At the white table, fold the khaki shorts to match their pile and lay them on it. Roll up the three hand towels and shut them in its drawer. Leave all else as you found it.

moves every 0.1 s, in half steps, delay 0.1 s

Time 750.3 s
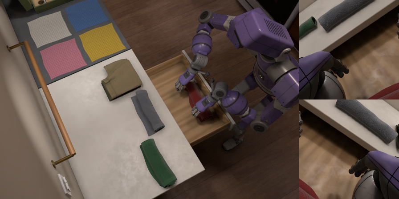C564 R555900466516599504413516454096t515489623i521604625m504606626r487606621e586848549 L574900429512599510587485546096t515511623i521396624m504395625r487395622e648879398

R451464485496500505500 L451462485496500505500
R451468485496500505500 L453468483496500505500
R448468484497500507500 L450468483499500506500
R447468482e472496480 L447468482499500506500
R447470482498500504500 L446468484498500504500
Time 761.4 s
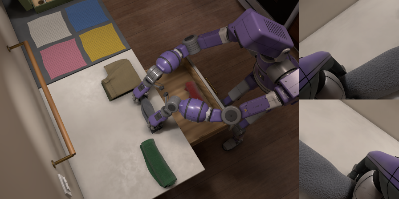C564 R490897442506600499411505454024t516525625i522564626m504563625r488559622e561849507 L509896405503600505588495547020t515472625i521438626m504436625r488443622e601835389

R514456503 L514454503499500503500
R521458505499500503500 L521458505499500503500
R532460508498500504500 L532460508499500503500
R544464512498500504500 L544464512499500503500
R551476514498500504500 L551476514498500504500
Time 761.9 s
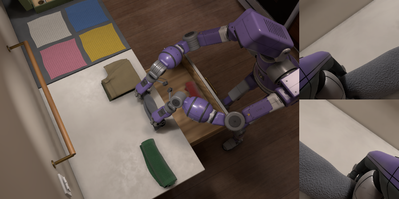C564 R496885443504600498411502454023t516525625i522564626m504563625r488559622e562849514 L515885406500600504588499547020t515472625i521438626m504436625r488443622e605834379

R551486514 L551486514
R551494514498500504500 L551496514498500501500e522508471
R552498516498500504500 L552500516498500504500e523508473
R553502515498500504500 L553502515498500504500
R556504515498500504500 L556504515498500504500
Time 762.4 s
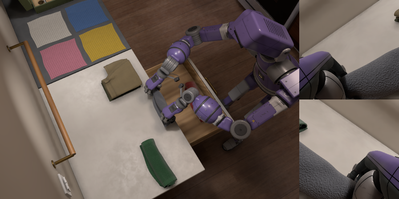C564 R511882447499600496411497454023t516525624i522564626m504563625r488559622e569851525 L530882410495600501588504547020t515472625i521438626m504436625r488443622e611838370

R553504515498500504500 L554504516498500504500
R552504516496500505500 L552506516496500505500
R549510515496500505500t499505499e524498539 L549510515496500505500
R549518515498500504500 L549518515498500504500e518514488
R548526514498500504500 L546526515498500504500
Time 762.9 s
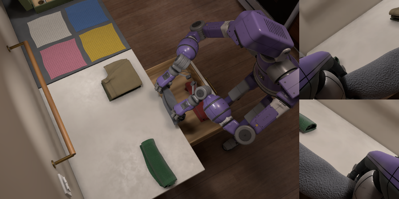C564 R523884451494600493411492454023t516525624i522564626m504563625r488559622e576851536 L543884414490600499588509547019t515472625i521438626m504436625r488443622e617842366

R545534513498500504500 L543532514498500504500
R539538515498500504500 L539540515498502504500
R531540510 L531540510
R527544508499498503500 L527544508498500501500
R523546509 L524546508
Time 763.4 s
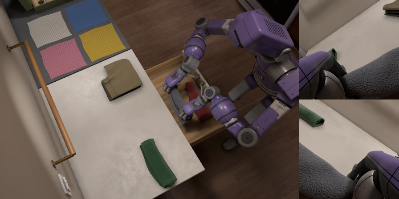C564 R534895454491599491412488454023t516526624i522564626m504563625r488559622e584854542 L554895417487599497588513546019t515472625i521438626m504436626r488443622e623849366

R517544508498500501500 L517544508498500501500e511516505
R512538504 L511538505
R508530502 L507528503
R504520502 L506520501
R501510502 L503510501
